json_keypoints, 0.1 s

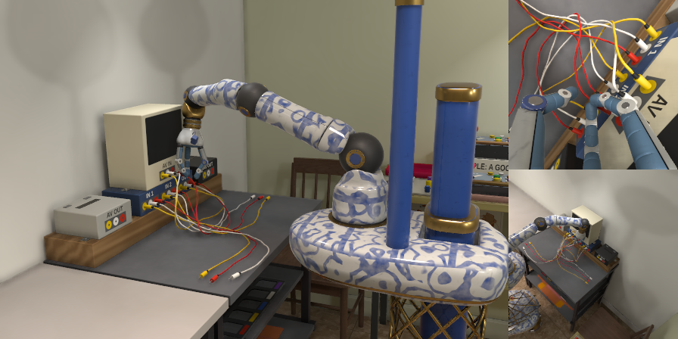R 664 -158 163, 6 21 -98, 99 11 8, 15, tips 0 -34 147, 6 -1 144, -7 0 144. Base. Camera -211 1329 608, 38 -89 -25, -92 -39 -2
{"arm": {"points": [657.7, -184.0, 279.5, 646.9, -160.2, 161.1, 682.0, -156.2, 164.0], "thumb": [0.0, -34.1, 146.6], "index": [6.3, -1.2, 143.7], "middle": [-6.6, 0.0, 143.6]}, "base": [0.0, 0.0, 0.000]}

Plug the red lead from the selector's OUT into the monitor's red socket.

{"arm": {"points": [660.9, -182.7, 276.8, 651.4, -159.5, 158.3, 684.5, -156.2, 161.0], "thumb": [0.0, -34.3, 146.9], "index": [-4.4, -1.9, 138.4], "middle": [4.7, -1.9, 137.5]}, "base": [0.1, 0.0, 0.000]}
